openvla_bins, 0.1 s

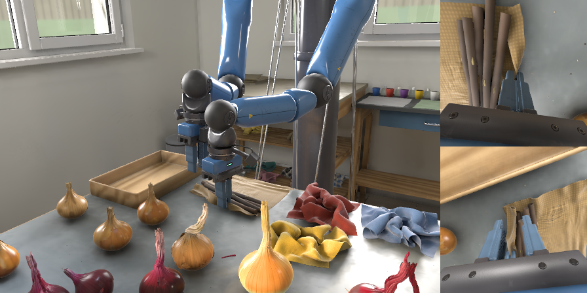R -62 53 1054, 0 96 27, 67 -20 71, 30. L 10 140 967, 4 95 31, -73 24 -64, 3. Base. Camera 452, -3 -95 -31

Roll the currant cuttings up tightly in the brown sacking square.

128 128 128 128 128 128 81 128 127 127 128 128 128 9 128 128 128
